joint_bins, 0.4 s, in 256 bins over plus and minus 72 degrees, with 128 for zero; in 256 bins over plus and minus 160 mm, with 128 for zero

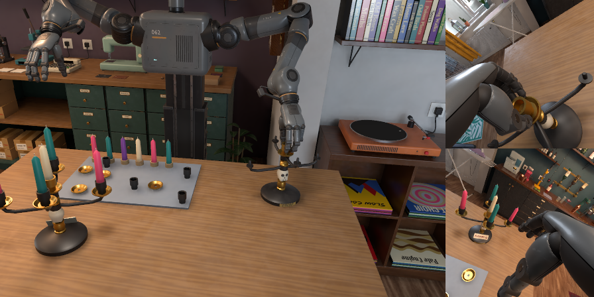R joints 49 118 -46 139 73 -41 66, 522 -299 1254, 15 13 -98, 99 -8 14, 96, tips 17 -13 122, 29 106 123, 6 107 125, -18 107 121. L joints -1 110 -31 120 46 -32 77, 505 466 1061, 0 0 -100, -95 -31 0, 34, tips 17 -22 124, 26 -71 125, 6 -72 124, -13 -40 67. Torso joints 795. Camera 1568 350 1557, -89 -8 -44, -11 99 3

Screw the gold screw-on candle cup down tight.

128 128 128 128 128 128 128 255 128 128 128 128 128 128 128 128 128 128 128 128 128 127 128 128 128 127 127 75 128 125 128 128 132 128 128 131 128 128 128 128 128
